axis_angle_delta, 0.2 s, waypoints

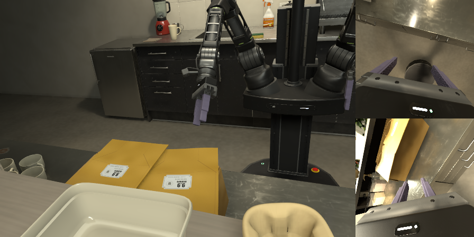R 642 -280 989, 75 5 -65, -48 -65 -60, 40. L 548 230 1030, 0 0 -100, 0 -100 0, 110. Camera 1474 30 1433, -81 -38 -43, -37 92 -11

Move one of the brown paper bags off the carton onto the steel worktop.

right position: 2.6 -2.5 -0.1; rotation: 0.42 -0.78 -0.47 9.6
left position: 0.0 0.0 0.0
